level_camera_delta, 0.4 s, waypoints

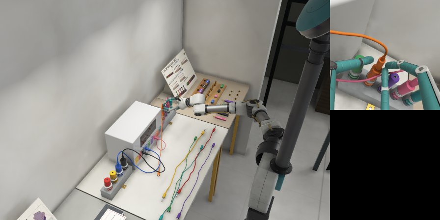R -10 1329 1724, -79 49 38, 44 2 90, 19, tips 0 -33 200, 6 4 200, -6 3 200. Base. Camera 2341, 0 62 79, 100 0 0

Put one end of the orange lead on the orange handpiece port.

R502492495509500498499t500500500i499500500m500500500
